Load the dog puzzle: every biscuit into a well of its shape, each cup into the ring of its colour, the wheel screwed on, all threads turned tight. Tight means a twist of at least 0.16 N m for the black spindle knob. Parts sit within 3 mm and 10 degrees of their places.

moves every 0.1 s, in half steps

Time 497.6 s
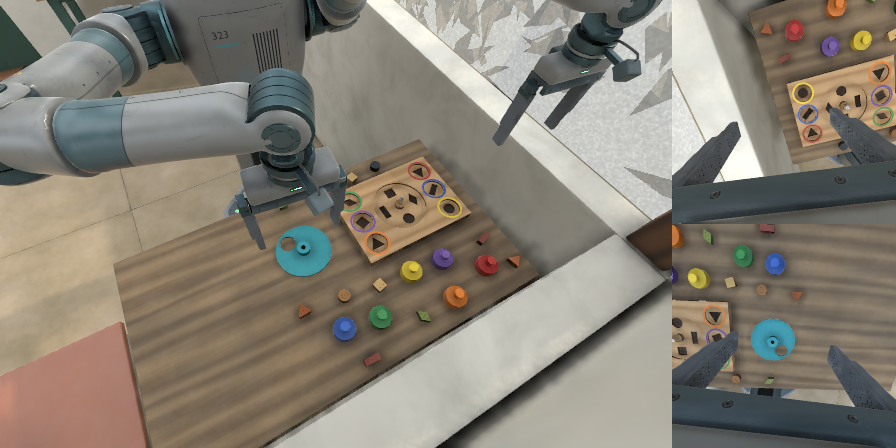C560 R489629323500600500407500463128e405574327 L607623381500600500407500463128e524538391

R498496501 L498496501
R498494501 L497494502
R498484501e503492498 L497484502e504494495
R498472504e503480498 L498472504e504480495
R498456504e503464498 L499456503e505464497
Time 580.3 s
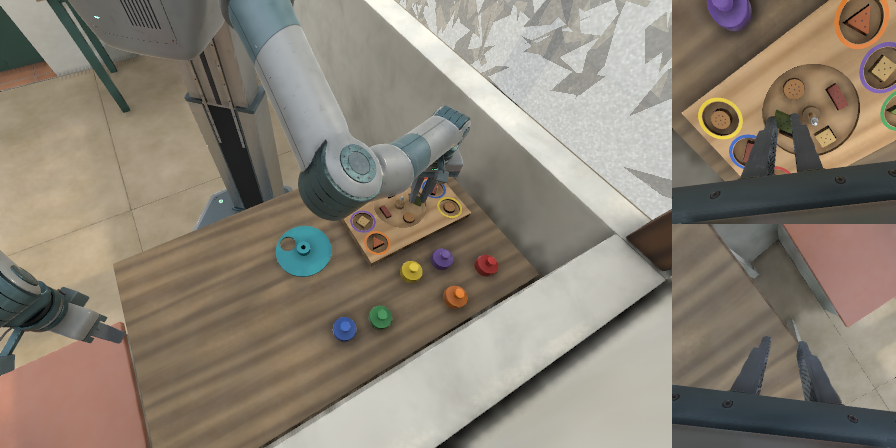C560 R388680287500600500404500528038e330588346 L566688383500600500400500497020e506594327

L501520555500506500500
L499508527
L498500511500502500500
hold
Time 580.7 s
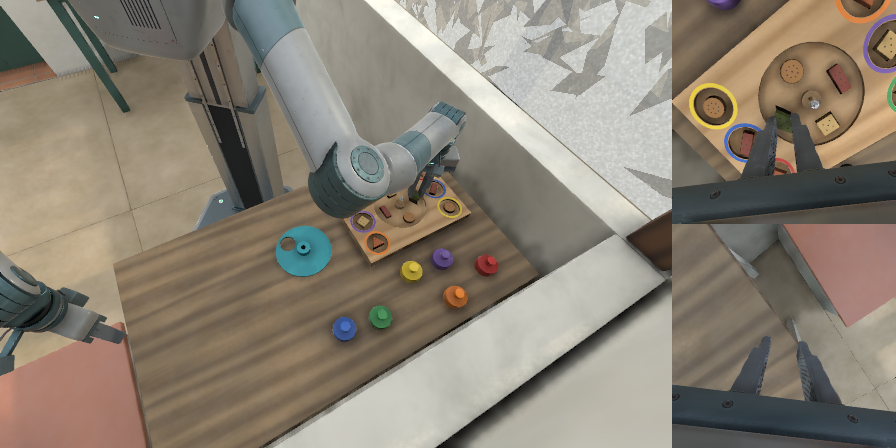C560 R388680287500600500404500528038e330588346 L565690388500600500400500499020e509597330

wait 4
L498498501
hold
hold
L498508501
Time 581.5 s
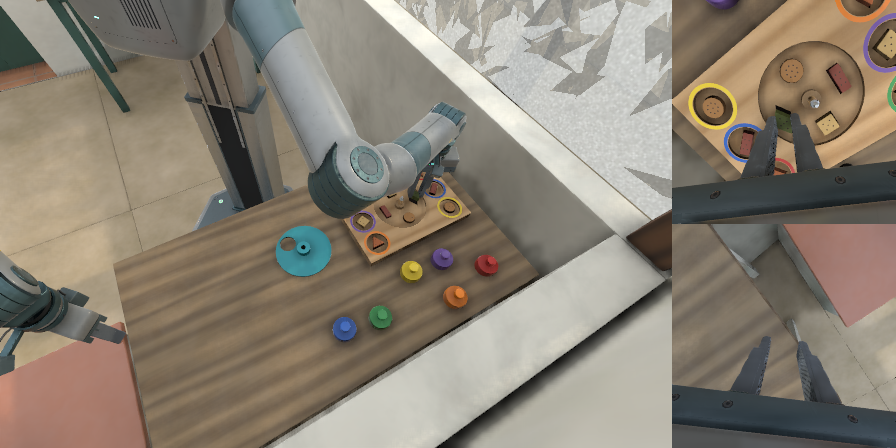C560 R388680287500600500404500528038e330588346 L566691388500600500400500499020e509598330

L498516501
L498520501
L499516503
L499510503
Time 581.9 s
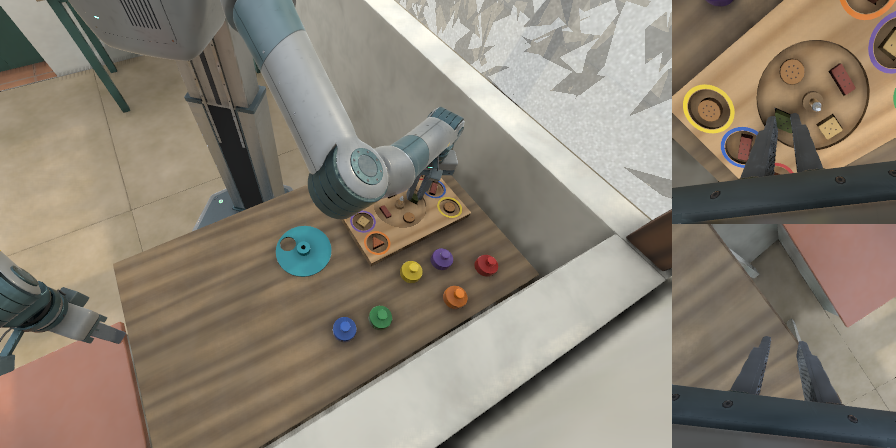C560 R388680287500600500404500528038e330588346 L566694387500600500400500499020e509599331

L499504503
hold
hold
hold
L498498501500500500508
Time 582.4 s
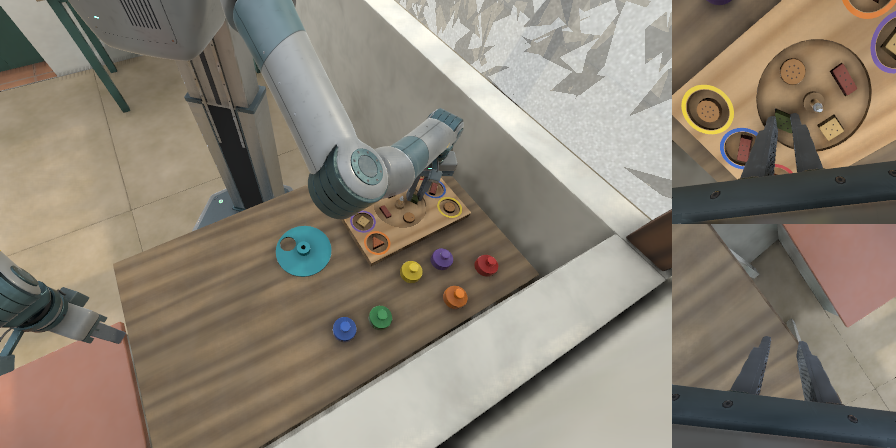C560 R388680287500600500404500528038e330588346 L566695388500600500400500499020e509600331

hold
hold
hold
L497486502
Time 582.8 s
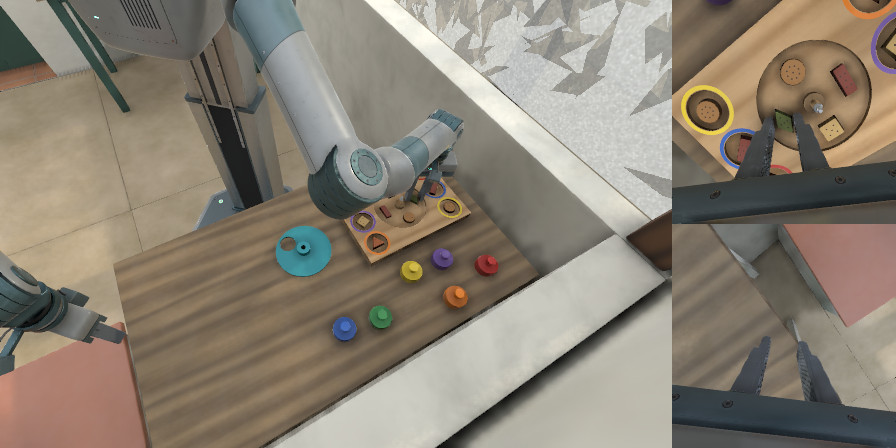C560 R388680287500600500404500528038e330588346 L566695387500600500400500499028e509600331

L498466501
L497434488e487470480
L495402467
L488392436500500500511
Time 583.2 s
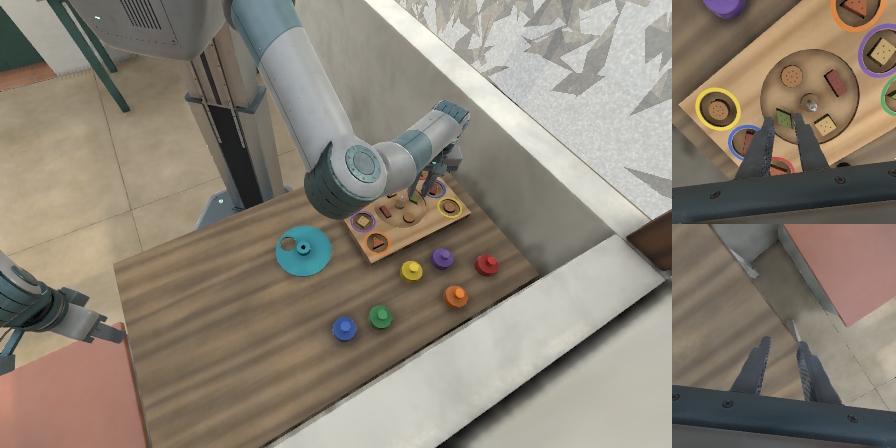C560 R388680287500600500404500528038e330588346 L565685384500600500400500499029e508596329

L485406402
L480436374
L479470358
L478498349
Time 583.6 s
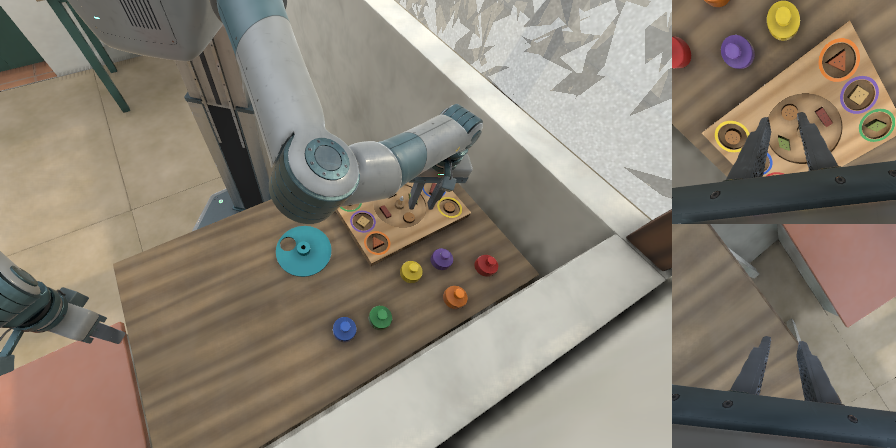C560 R388680287500600500404500528038e330588346 L563676368500600500400500499039e497585321

L478520349
L477538351
L479550358
L481554378
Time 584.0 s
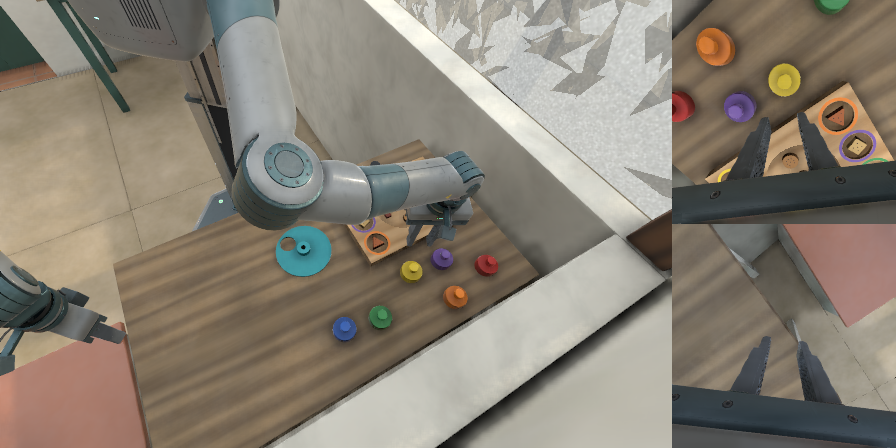C560 R388680287500600500404500528038e330588346 L560682341500600501400500499039e486583317

L483550407
L491538443
L494522473
hold
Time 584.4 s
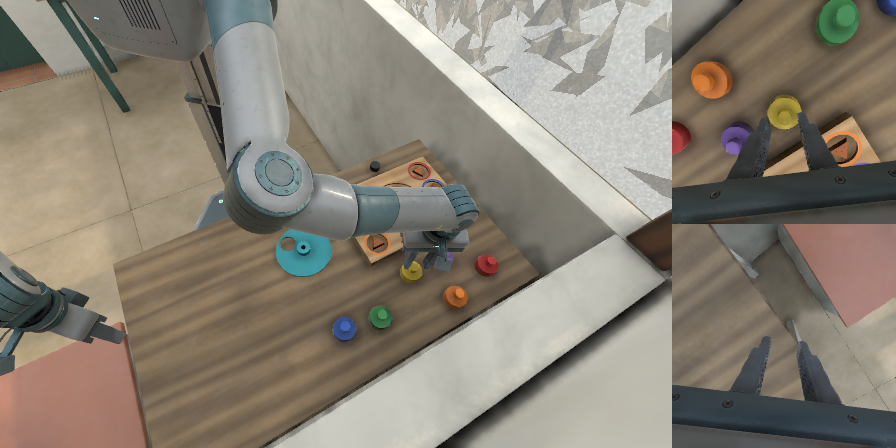C560 R388680287500600500404500528038e330588346 L558689331500600501400500499039e482586317

hold
L498496501
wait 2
L498504501
L498512501
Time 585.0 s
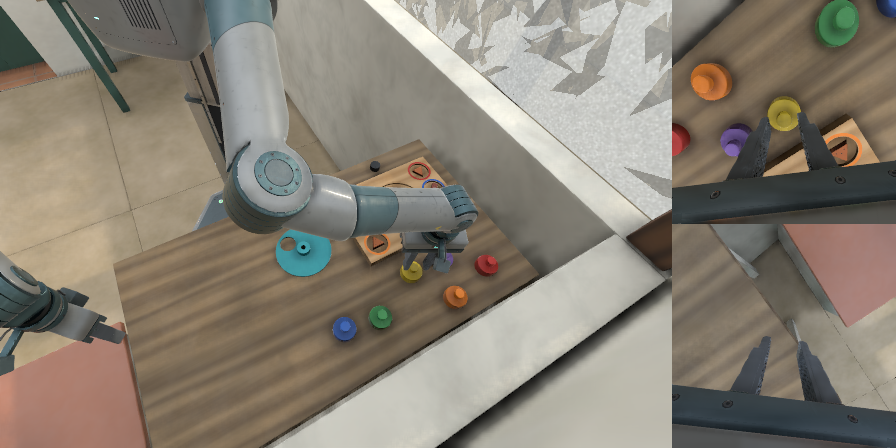C560 R388680287500600500404500528038e330588346 L558689331500600500400500499039e482586317

L498524501499500498500
L499530503
L499526503
L498518504
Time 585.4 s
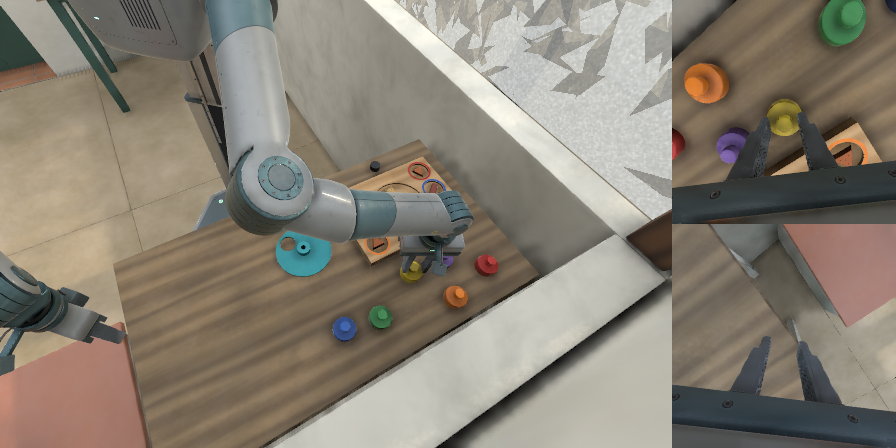C560 R388680287500600500404500528038e330588346 L558694331500600500400500499039e482589318

hold
hold
hold
L498496501500500500480
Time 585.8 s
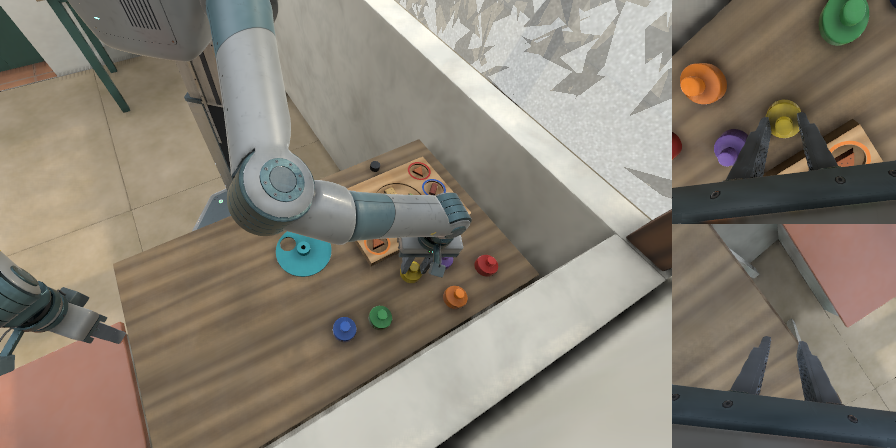C560 R388680287500600500404500528038e330588346 L558695331500600500400500499039e482590318

hold
hold
L499496503
hold
L499496503500500500495
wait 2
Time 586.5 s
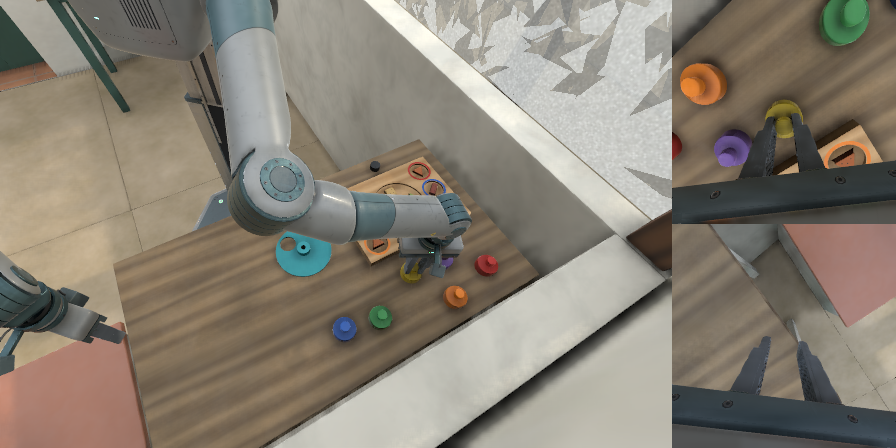C560 R388680287500600500404500528038e330588346 L558695331500600500400500499023e482590318

L505478511
L515460526
L537442559
L559434591
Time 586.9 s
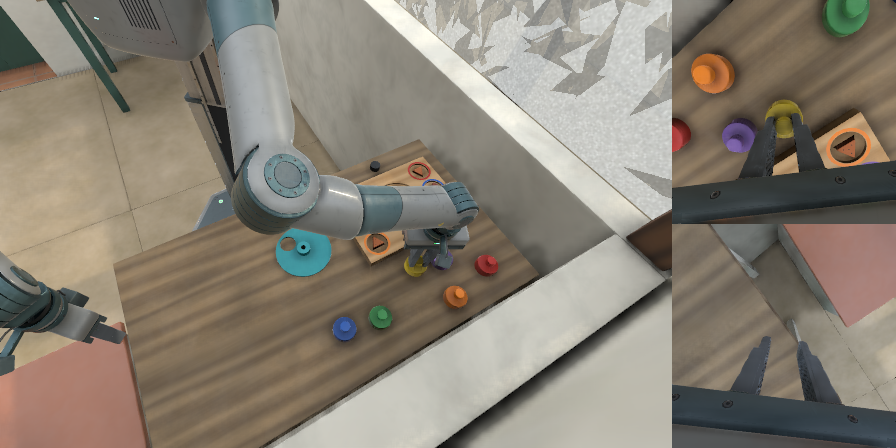C560 R388680287500600500404500528038e330588346 L561689335501600500400501499023e484588318

L578438619e587496521
L587448632
L591462639
L594474639
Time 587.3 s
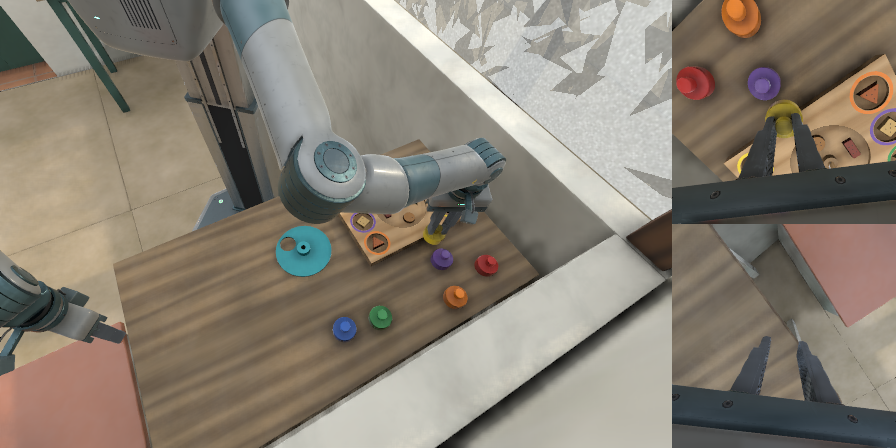C560 R388680287500600500404500528038e330588346 L573683353500600500400500499023e499587322

L594490639
L588506634
L571518609
L551524579
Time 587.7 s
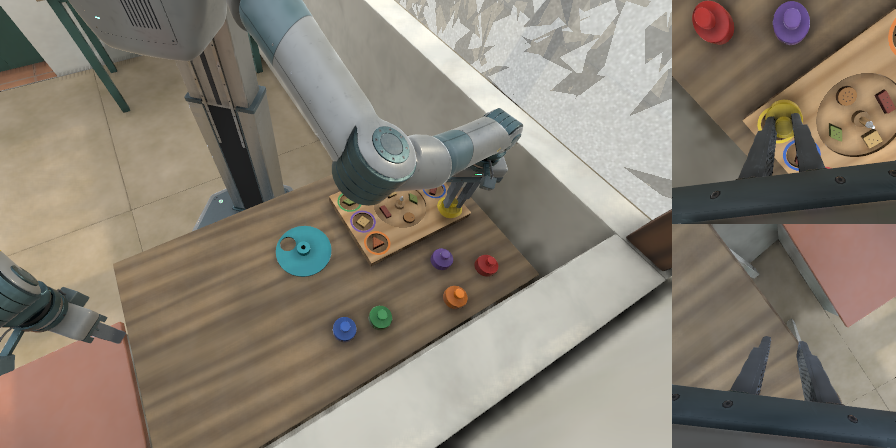C560 R388680287500600500404500528038e330588346 L589684376500600500400500499023e518591333

L527518544
L513508523
hold
hold
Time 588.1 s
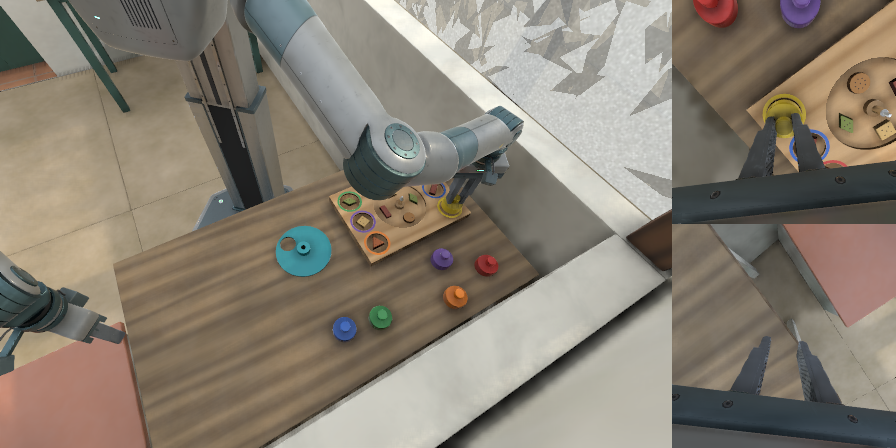C560 R388680287500600500404500528038e330588346 L591686379500600500400500499023e523593336

hold
hold
hold
L498502501
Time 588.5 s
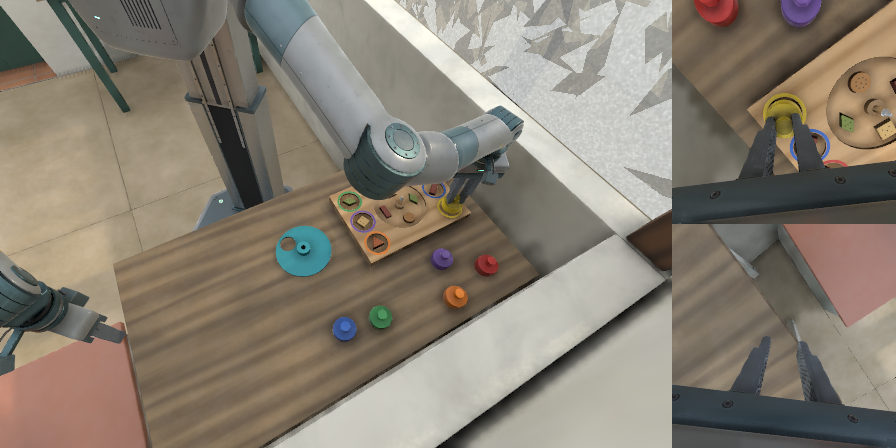C560 R388680287500600500404500528038e330588346 L591686379500600500400500499023e523593337

L497508502
L497514502
L497516502
L498512501
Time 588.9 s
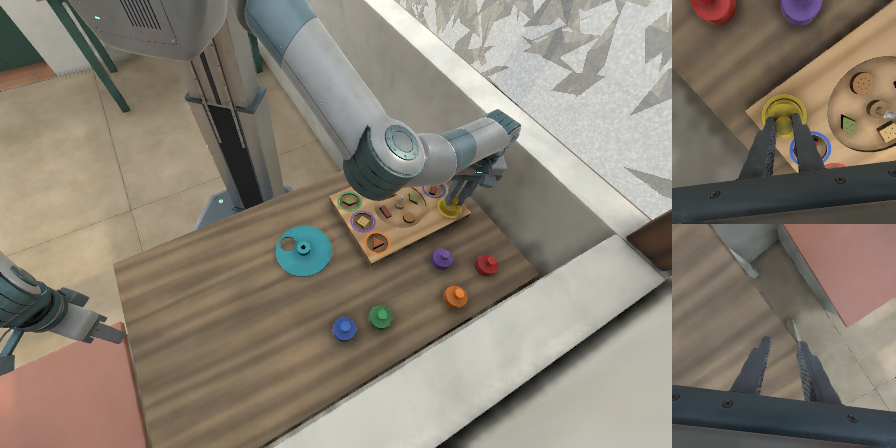C560 R388680287500600500404500528038e330588346 L591688379500600500400500499023e523594337

L498508501
hold
hold
hold
hold
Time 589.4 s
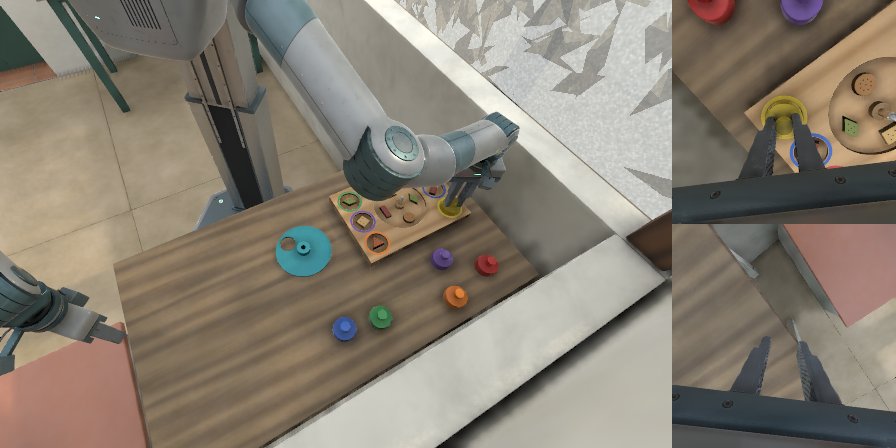C560 R388680287500600500404500528038e330588346 L591690379500600500400500499023e523595337

L499496503498500501514
hold
hold
hold
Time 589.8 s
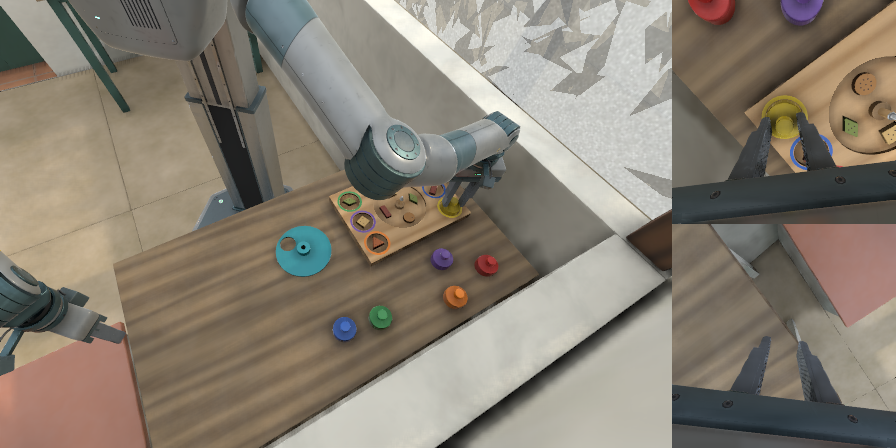C560 R388680287500600500404500528038e330588346 L591690379500600500400500499037e523595338

L498484501
L498462501e492492491
L511448473500494500500
L532448426500486500500
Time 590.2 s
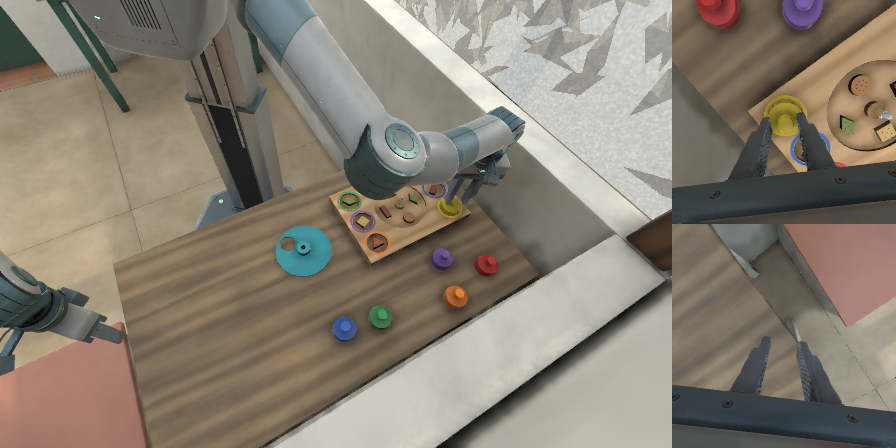C560 R388680287500600500404500528038e330588346 L592686379500600500400500498037e523593337

L551464379500478500500
L561484351500474500500
L566504340500474500503
L566518340499474498500
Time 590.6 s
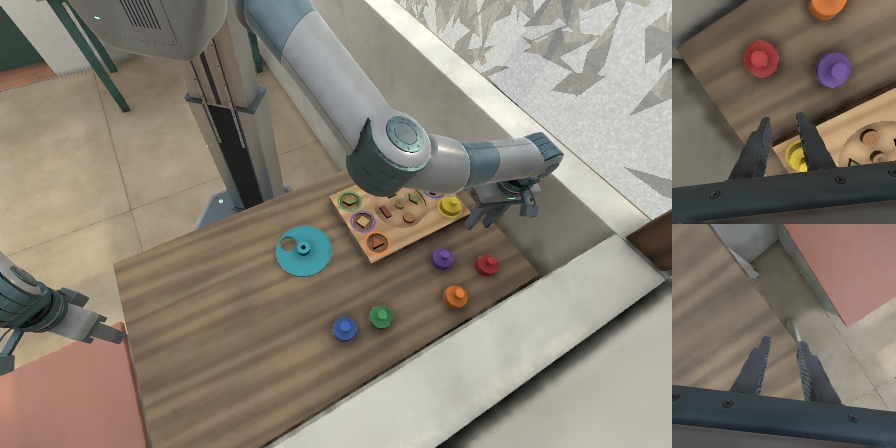C560 R388680287500600500404500528038e330588346 L601682358499600500401499486037e523589336

L559526359499476498500
L543530392498480497500
L526524432
L513514465
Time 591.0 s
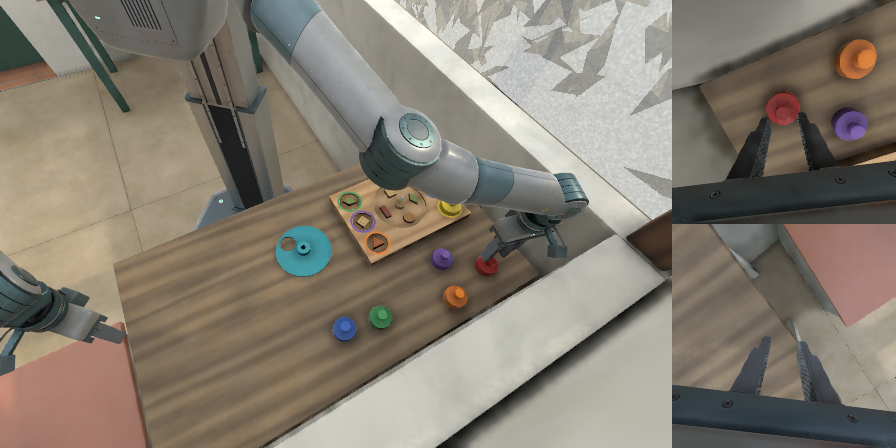C560 R388680287500600500404500528038e330588346 L609688337500600501403500474040e528591340

L505504487497496499500
L501498497
hold
hold
hold
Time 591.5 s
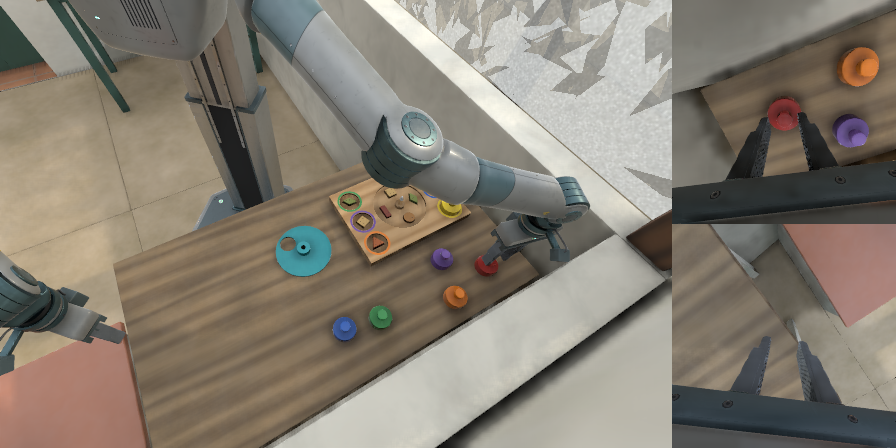C560 R388680287500600500404500528038e330588346 L610688336500600500404500473040e530592342

hold
L497504502
L497514502
L497524502
L498530501
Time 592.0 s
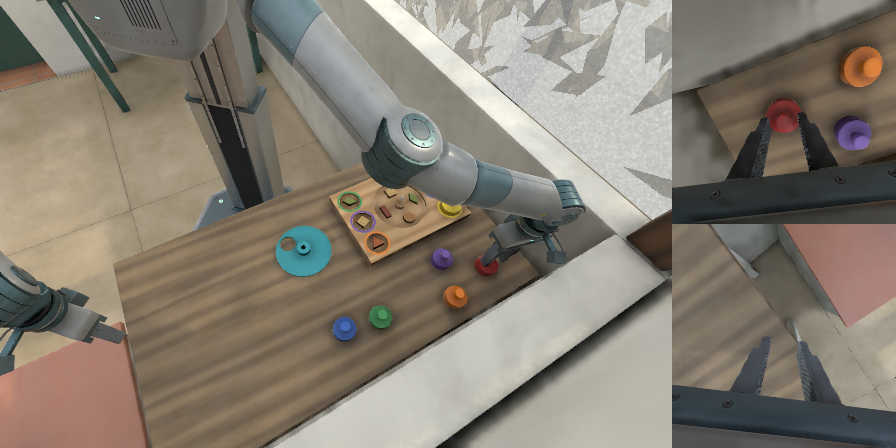C560 R388680287500600500404500528038e330588346 L610691336500600500404500473040e530593342

L498526501
L498516504
L498506504
hold
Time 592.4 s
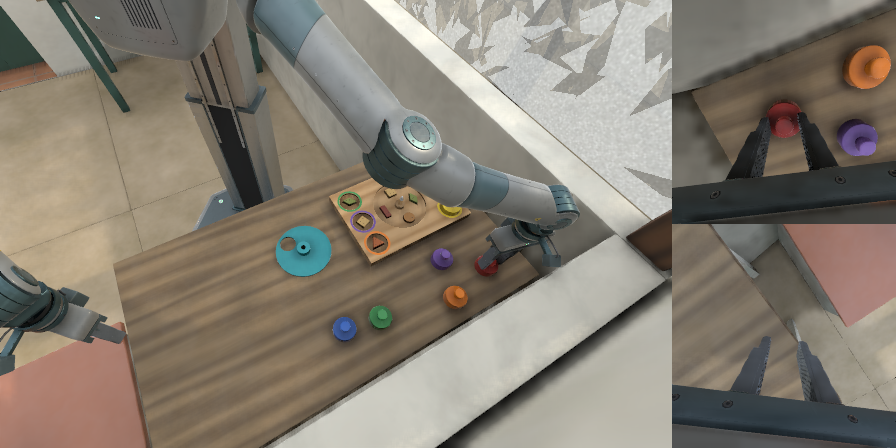C560 R388680287500600500404500528038e330588346 L610695336500600500404500473040e531596344

hold
hold
L498496501500502500479
hold
hold
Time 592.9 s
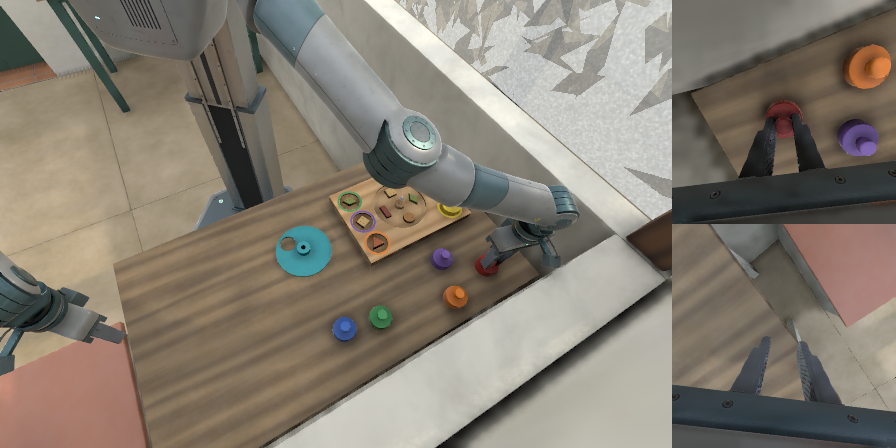C560 R388680287500600500404500528038e330588346 L610695336500600500404500474023e531596344

hold
hold
L498494504499500498495
hold
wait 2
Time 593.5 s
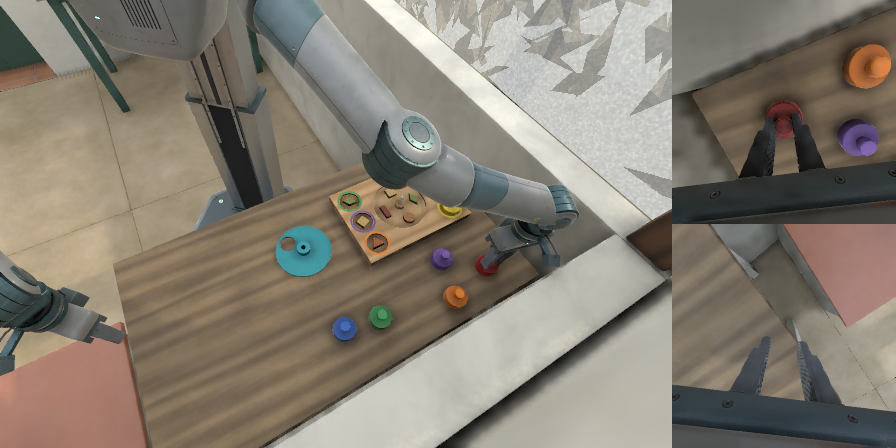C560 R388680287500600500404500528038e330588346 L610695336500600499404500474023e530596344

hold
hold
hold
L497494502
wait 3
L494474509
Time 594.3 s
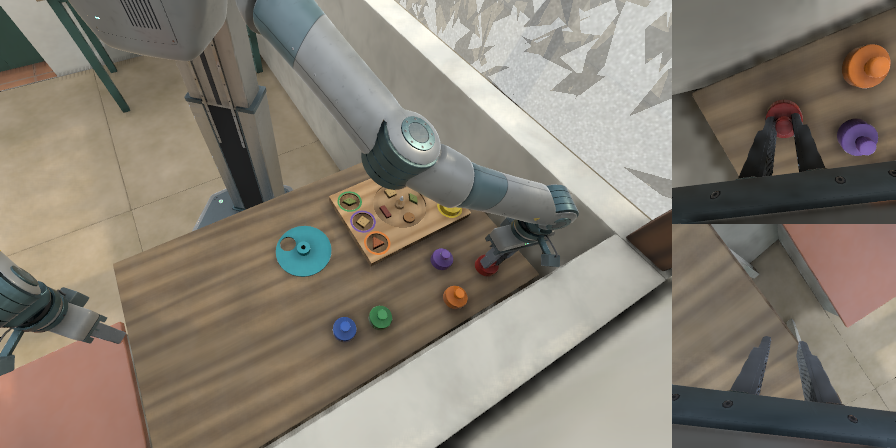C560 R388680287500600500404500528038e330588346 L610695336500600499404500474023e530596344

L488452522
L474424551e470466460
L459408583
L446410613
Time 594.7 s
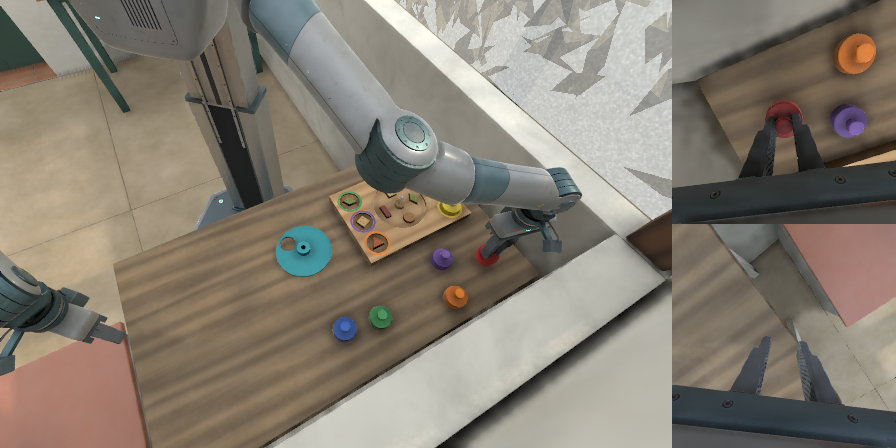C560 R388680287500600500404500528038e330588346 L607686342501600499404500474023e526590338

L435424636
L429446652
L424466660
L425482664
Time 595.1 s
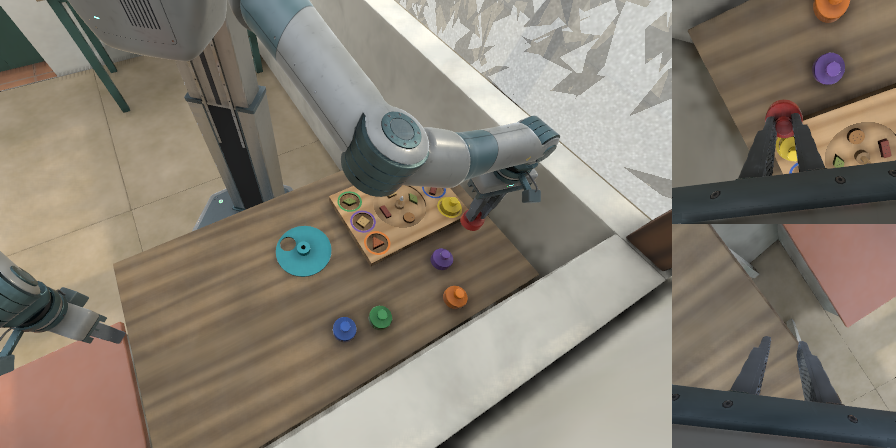C560 R388680287500600500404500528038e330588346 L598677361501600499404501474023e521585333

L422496663e507518510
L422508663
L424518662
L424530660
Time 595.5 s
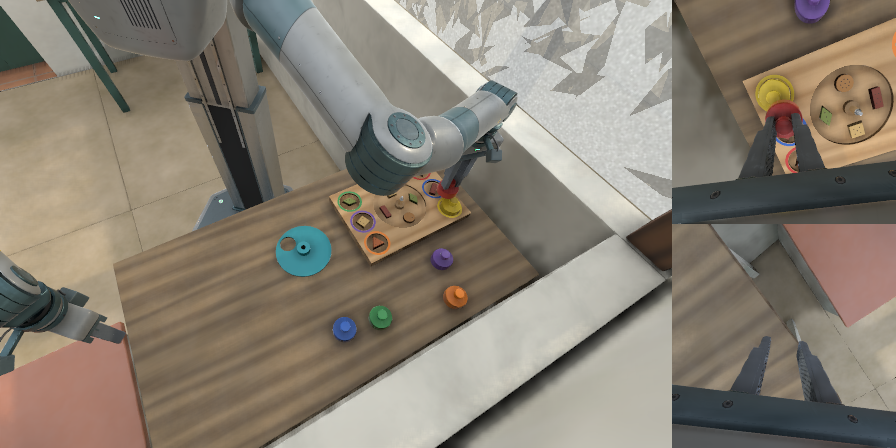C560 R388680287500600500404500528038e330588346 L585677389501600499403501474023e524587335

L429538652
L441540627
L456536592
L474524554
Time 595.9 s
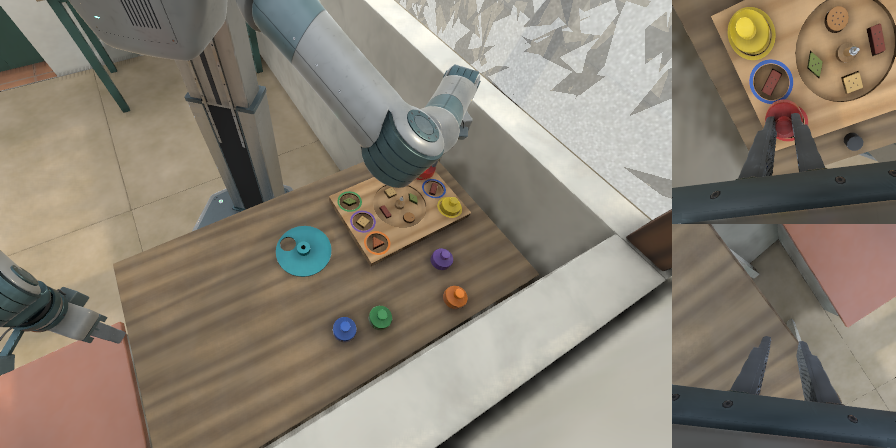C560 R388680287500600500404500528038e330588346 L575684410501600499404500474023e531592343

hold
L493502512
hold
hold
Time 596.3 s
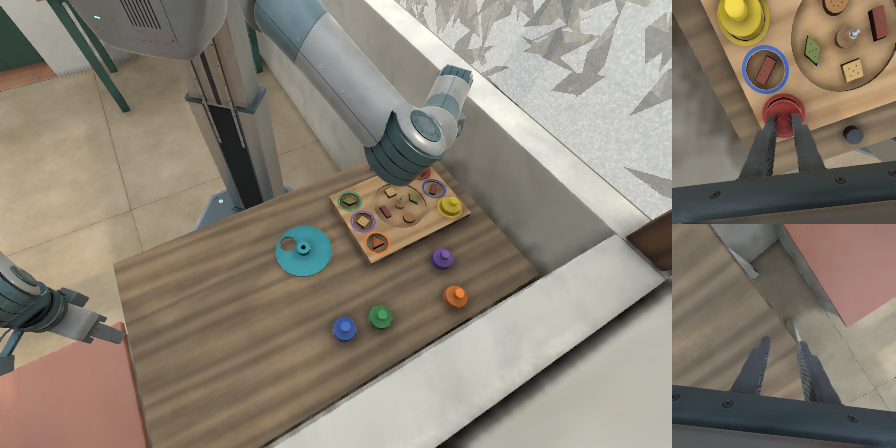C560 R388680287500600500404500528038e330588346 L573685413500600499403500474023e532594344

hold
hold
hold
L501498502
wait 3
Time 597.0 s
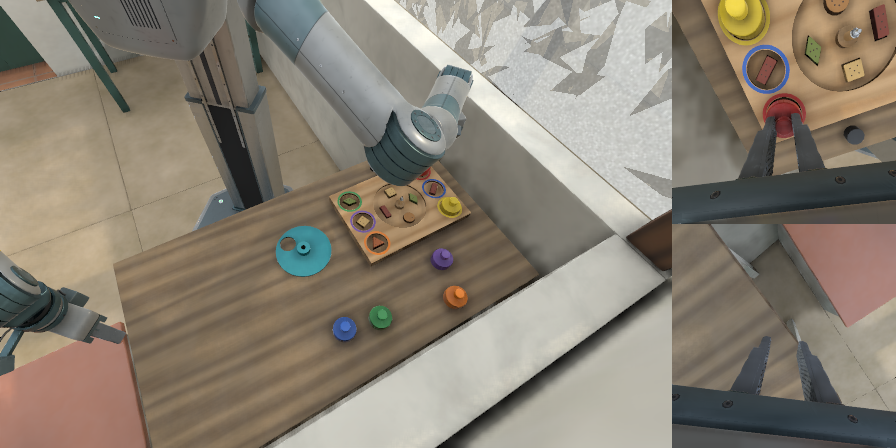C560 R388680287500600500404500528038e330588346 L573686413500600499404500474023e532594344

L499502503e492512498
L499508503501500502500e493514500
L498514504
L498514504
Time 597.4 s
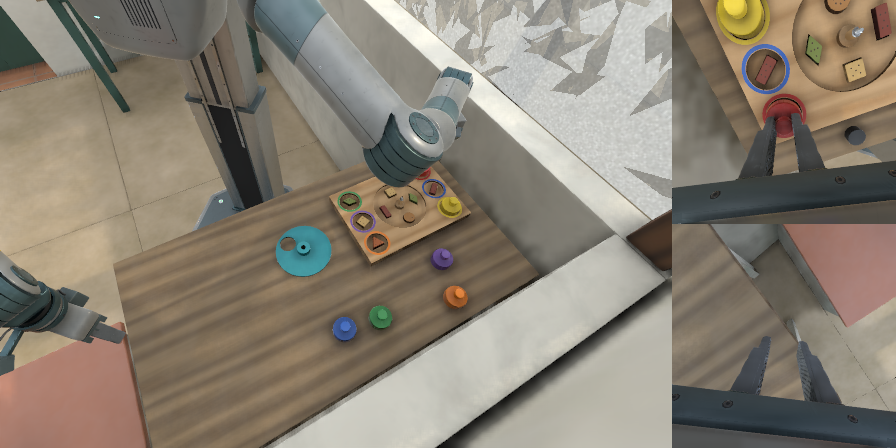C560 R388680287500600500404500528038e330588346 L573687413500600500403500474023e531595345

L499512503
L498508501
hold
hold
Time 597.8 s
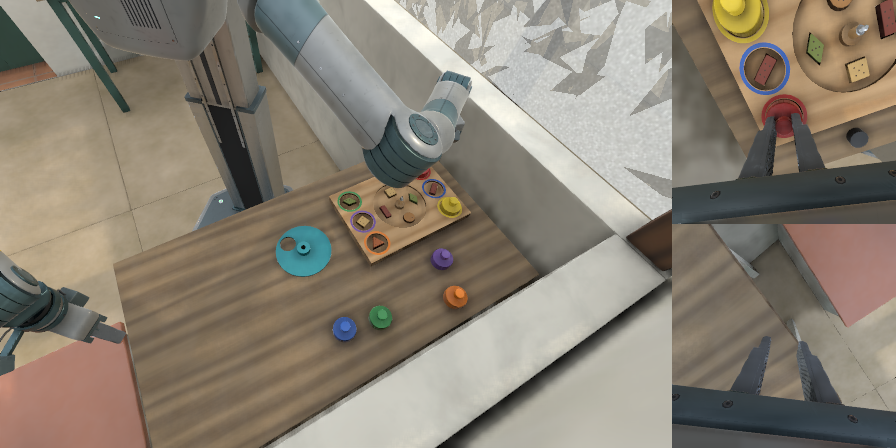C560 R388680287500600500404500528038e330588346 L573689413500600500404500474023e531596345

hold
L499496503
hold
hold
L499496503500500500514
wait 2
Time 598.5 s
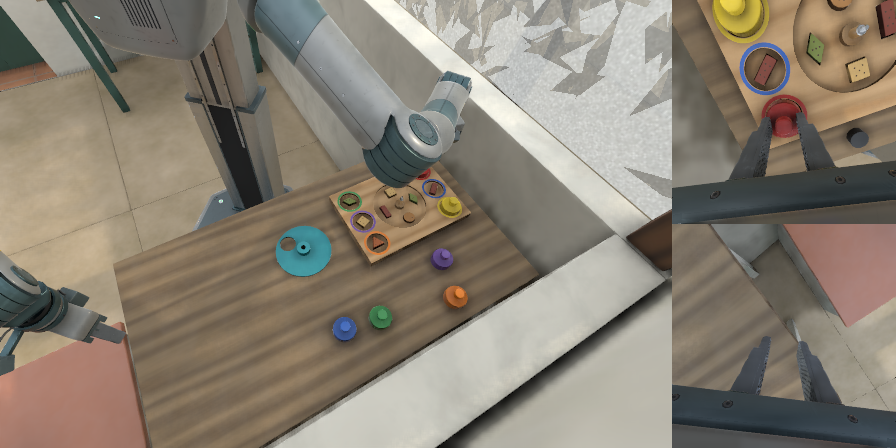C560 R388680287500600500404500528038e330588346 L573689413500600500404500474037e531596345

hold
L498486501
L497466499
L500452471
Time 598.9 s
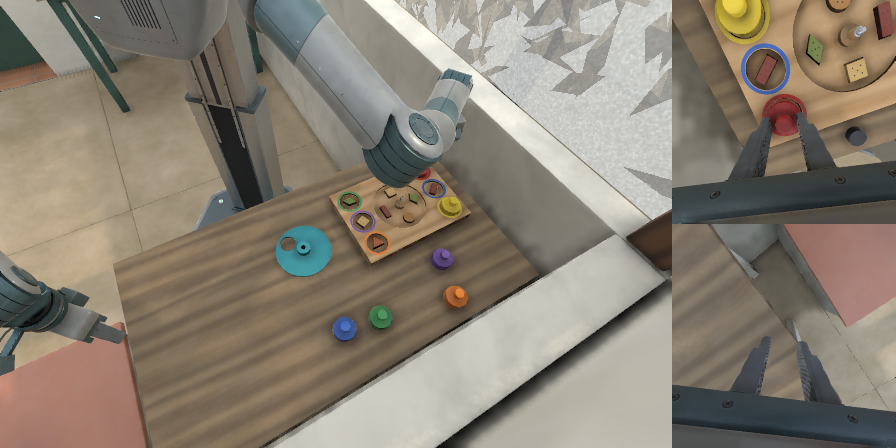C560 R388680287500600500404500528038e330588346 L573688413500600500404500474037e531596345

L505452422
L510464375
L512478342
L513490332499500498503e414472433
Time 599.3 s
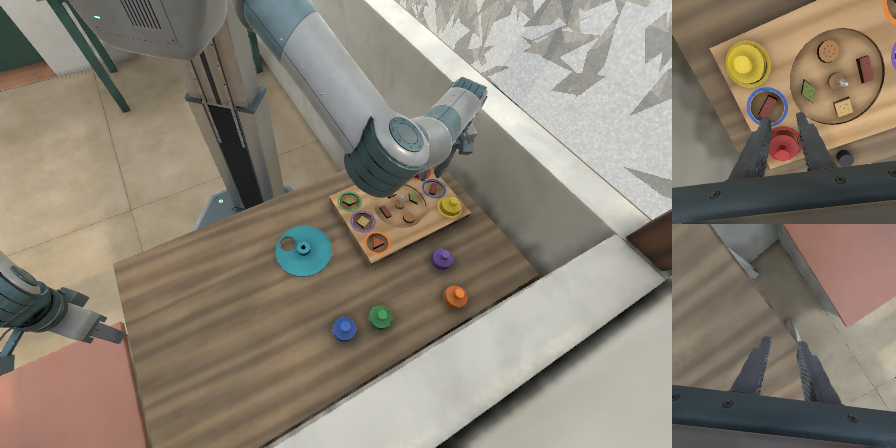C560 R388680287500600500404500528038e330588346 L575682394499600500404500474037e523590336

L513498330e418478442
L514504331e424484452
L514510331
L514514331
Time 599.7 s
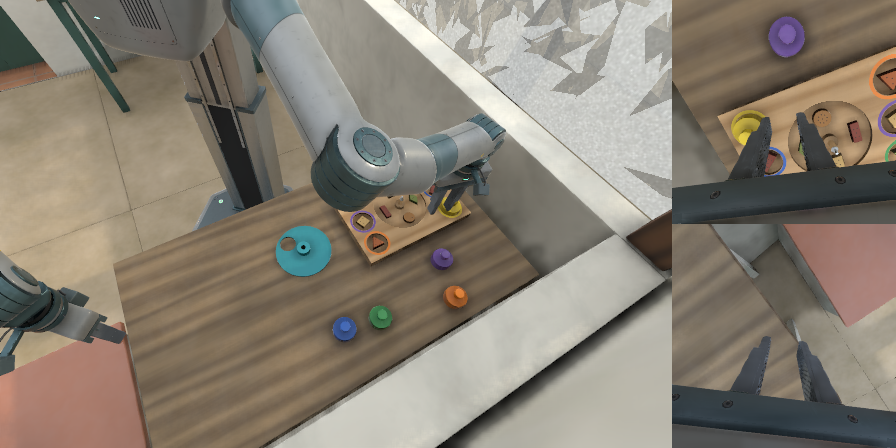C560 R388680287500600500404500528038e330588346 L578683366500600500404500474040e511586327

L514520334
L512522352
L508524386
L504520427
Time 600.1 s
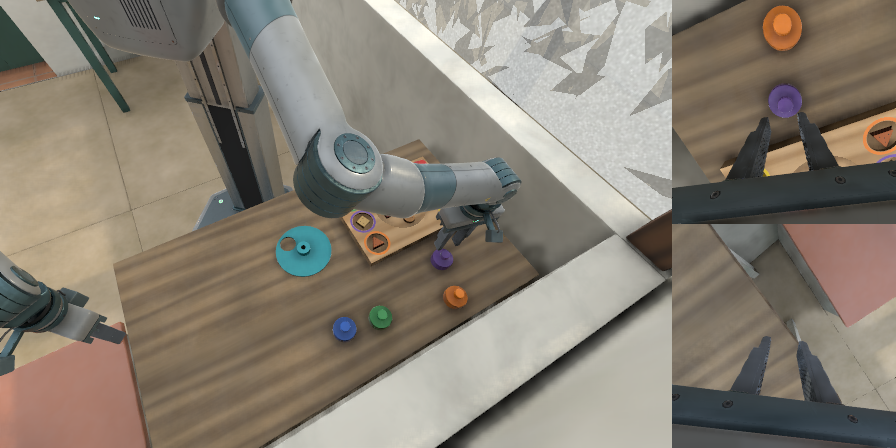C560 R388680287500600500404500528038e330588346 L580687344500600501404500474040e505586324

L501512463
hold
hold
hold
hold
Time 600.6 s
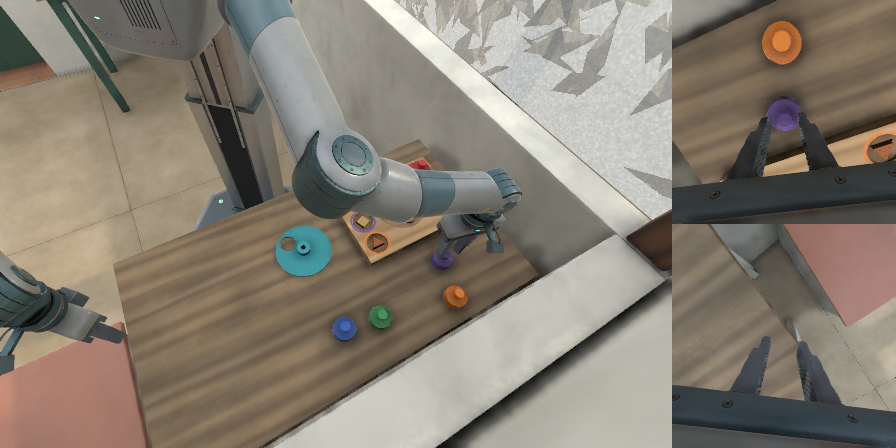C560 R388680287500600500404500528038e330588346 L580689340500600500404500474040e504587324

L498504501
L498512501
L498524501
L499530503
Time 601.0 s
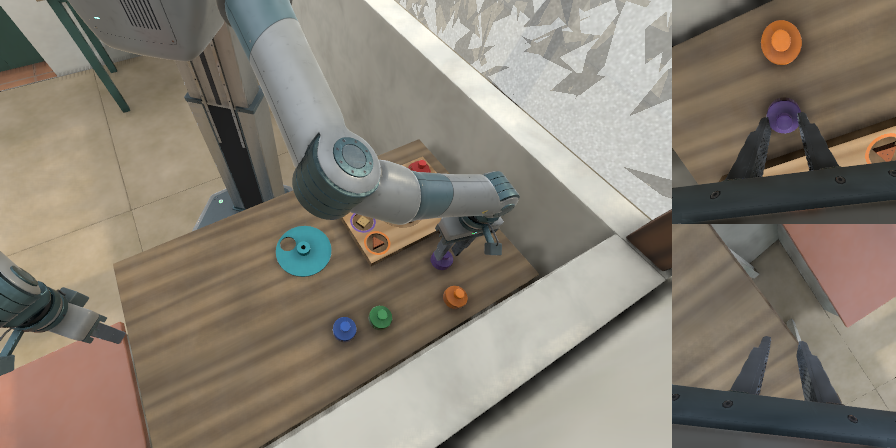C560 R388680287500600500404500528038e330588346 L580691340500600500404500474040e504588324

L499526503
L498516501
L497506502
hold
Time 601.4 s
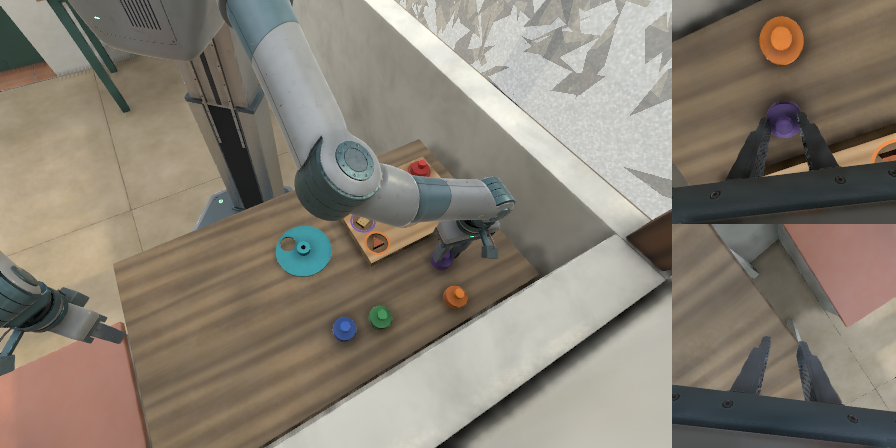C560 R388680287500600500404500528038e330588346 L580695340500600500404500474040e505590325

hold
hold
L499496503500500500479
hold
hold
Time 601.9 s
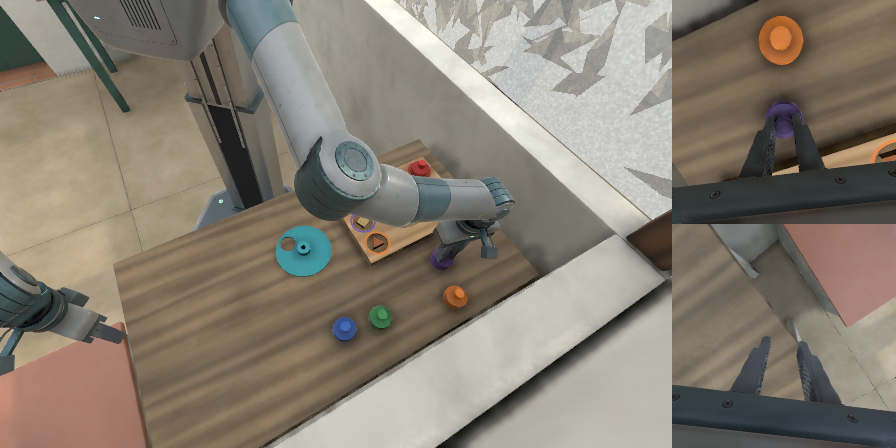C560 R388680287500600500404500528038e330588346 L580695340500600500404500474023e505590325

hold
hold
L498496501500500500495
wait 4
L488478508
L472460516
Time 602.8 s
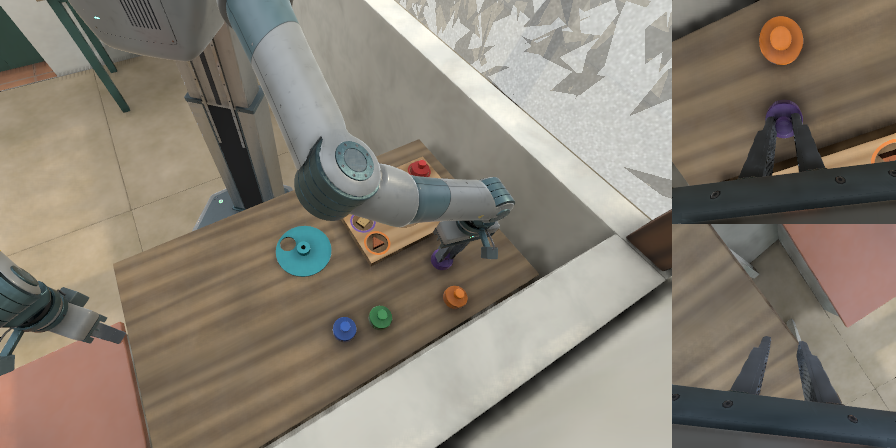C560 R388680287500600500404500528038e330588346 L580695340500600500404500474023e505590325

L439442534
L402434551
L373438566e406462460
L357446574
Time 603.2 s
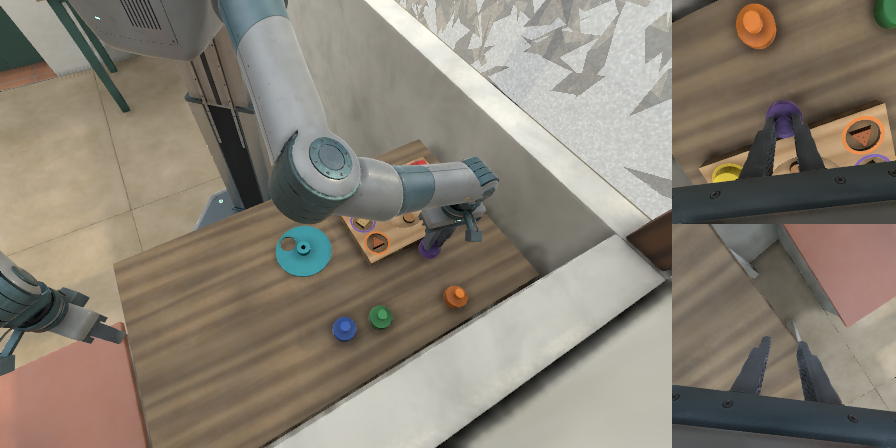C560 R388680287500600500404500528038e330588346 L570687345500600499404500474023e495583320

L351460579
L348474578
L349492580
L356506576
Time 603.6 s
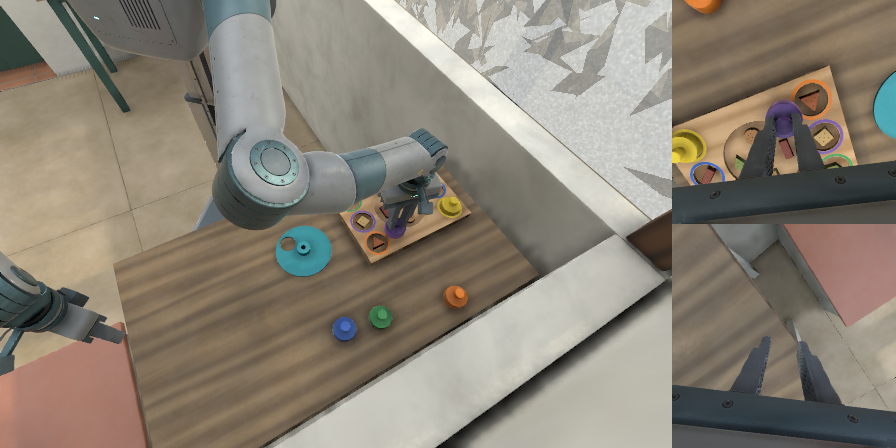C560 R388680287500600500404500528038e330588346 L547681357501600499404501474023e479580315

L381520563
L414524548
L450520529
hold
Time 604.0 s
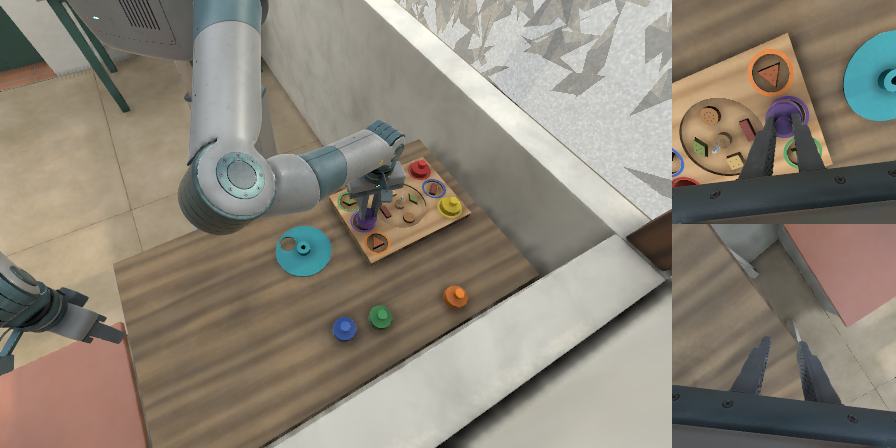C560 R388680287500600500404500528038e330588346 L529684366500600500404500474023e469585315

hold
L498498504
hold
hold
L498504504
